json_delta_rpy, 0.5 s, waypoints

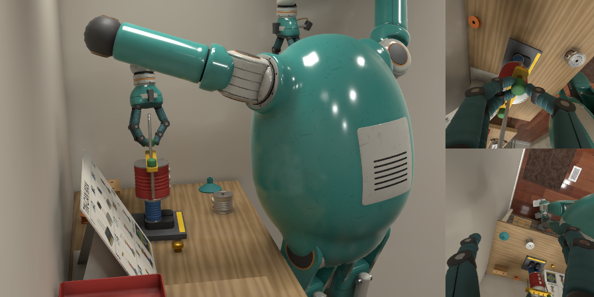R 308 -182 380, 0 -1 -100, -99 17 0, 126, tips 0 -75 146, 12 74 147, -12 74 147. L 360 271 231, -26 10 -96, -23 -97 -4, 13, tips 0 15 145, 12 -16 146, -12 -13 146. Base. Camera -1256 1324 745, 75 -60 -27, -63 -78 -2

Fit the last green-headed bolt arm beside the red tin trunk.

{"right": {"position": {"x": 0.0, "y": -0.1, "z": -0.1}}, "left": {"position": {"x": 0.0, "y": -0.2, "z": -17.3}, "rotation": {"roll": 0.1, "pitch": -0.5, "yaw": 0.0}, "grip": 0.00, "thumb": {"thumb_x": 0.0, "thumb_y": -22.7, "thumb_z": -11.5}, "index": {"index_x": 0.0, "index_y": 19.0, "index_z": -8.0}, "middle": {"middle_x": 0.0, "middle_y": 17.8, "middle_z": -8.1}}}
